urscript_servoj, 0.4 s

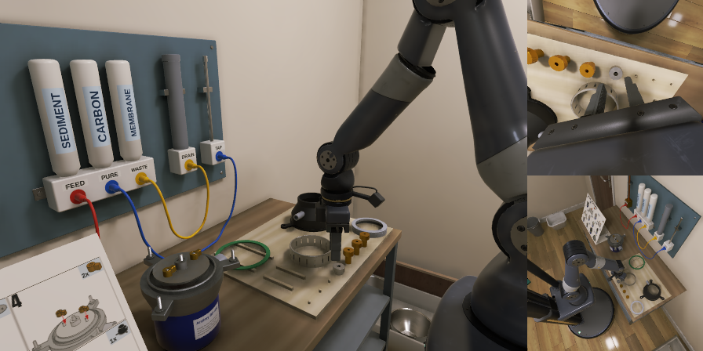R joints 5 30 111 0 39 -36, 405 -30 66, 0 0 -100, -52 85 0, 36. Torso joints 485. Base. Camera 100 582 457, 61 -73 -29, -77 -63 -4
servoj([0.0847, 0.5268, 1.9343, -0.0049, 0.6791, -0.6286])
rq_move(172)
set_torso([0.485])
set_base([0.000, 0.000, 0.0000])

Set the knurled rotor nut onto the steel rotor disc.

servoj([0.0868, 0.5488, 1.9537, -0.0051, 0.6378, -0.6299])
